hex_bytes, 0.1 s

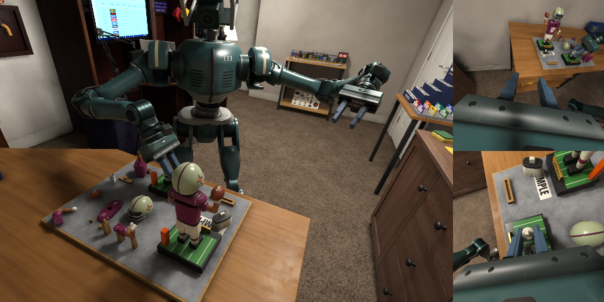R -121 428 556, 50 82 -28, -47 -1 -88, 21. L 363 244 620, -58 54 -61, -72 1 69, 40. Base. Camera 1306, 4 51 86, 100 -7 0

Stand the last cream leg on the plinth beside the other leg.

7F980080B800800800FFF800800800800800800A34800800800
